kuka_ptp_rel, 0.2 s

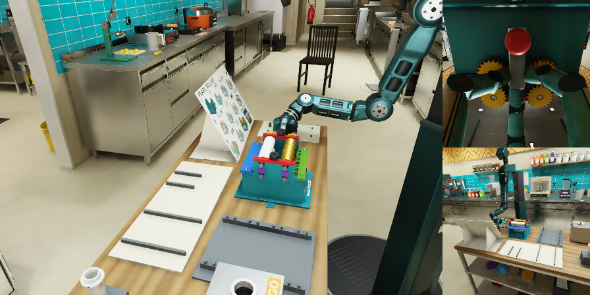R joints -47 8 87 57 -62 -140, 185 441 93, -76 63 -16, -61 -61 50, 15, tips 0 -15 152, 16 9 152, -12 7 151. Torso joints 717. Base. Camera -646 1012 603, 82 -34 -47, -39 -92 -3

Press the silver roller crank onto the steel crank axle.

PTP_REL {A1 -0.83, A2 -0.18, A3 0.23, A4 -0.35, A5 0.66, A6 0.56}
GRIP(0.4)
SET_middle({middle_x -0.2, middle_y 0.1, middle_z 1.0})
